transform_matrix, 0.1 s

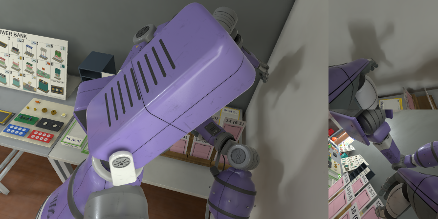R 276 232 246, -19 64 -74, -49 60 64, 23, tips 15 28 124, 24 66 125, 6 66 125, -10 40 66. L 434 291 384, 0 0 -100, -100 0 0, 96, tips 15 36 106, 21 -130 107, 4 -131 108, -13 -131 104. Base. Camera 95 -249 857, 12 68 -72, 99 -12 5
right matrix: -0.854 -0.485 -0.186 0.276 -0.479 0.596 0.645 0.232 -0.202 0.640 -0.741 0.246; gripper: 0.023; thumb: 0.015 0.028 0.124; index: 0.024 0.066 0.125; middle: 0.006 0.066 0.125; ring: -0.010 0.040 0.066
left matrix: 0.001 -1.000 -0.002 0.434 -1.000 -0.001 0.000 0.291 0.000 0.002 -1.000 0.384; gripper: 0.096; thumb: 0.015 0.036 0.106; index: 0.021 -0.130 0.107; middle: 0.004 -0.131 0.108; ring: -0.013 -0.131 0.104
base: 0.000 0.000 0.000

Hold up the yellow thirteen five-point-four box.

right matrix: -0.854 -0.486 -0.186 0.275 -0.479 0.596 0.644 0.232 -0.202 0.639 -0.742 0.245; thumb: 0.015 0.027 0.124
left matrix: 0.001 -1.000 -0.001 0.433 -1.000 -0.001 -0.001 0.291 0.001 0.001 -1.000 0.384; thumb: 0.015 0.036 0.107
base: 0.000 0.002 -0.018
